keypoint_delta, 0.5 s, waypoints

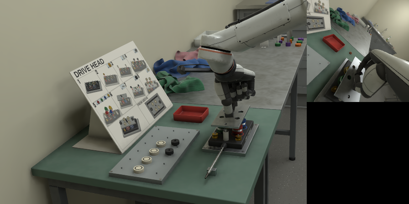R 204 511 1201, 13 99 3, 37 -7 93, 0, tips 24 51 154, 26 80 157, 9 64 89, -14 61 80, -31 59 73. Base. Camera 599, -3 35 94, 100 9 0

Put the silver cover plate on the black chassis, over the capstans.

R501513500499500499499500499t501509497i501491495m500500500r499500500l501500500 B500500500
